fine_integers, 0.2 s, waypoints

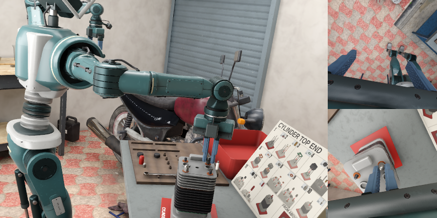R 289 -659 205, 0 0 -100, 64 -76 1, 12. L 356 348 371, 0 0 -100, 0 -100 0, 110. Base. Camera -396 -1345 592, 57 78 -26, 82 -56 12
28865,-65895,20495,29461,10763,51,1222,35615,34784,37097,-31411,-27,-6,11000,0,0,0

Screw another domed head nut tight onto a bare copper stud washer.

28882,-65813,20506,29516,10643,57,23,35620,34819,37069,-31416,-26,-4,11000,-8,-6,1
